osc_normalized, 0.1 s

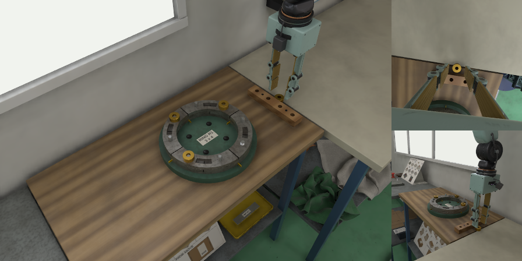R -156 -682 876, 0 0 -100, 0 100 0, 52. Base. Camera 554 -224 1585, -41 -53 -74, -76 65 -5

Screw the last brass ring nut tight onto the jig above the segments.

[0.000, 0.000, -0.039, 0.000, 0.000, 0.000, 0.41, 0.000, 0.000, 0.000]
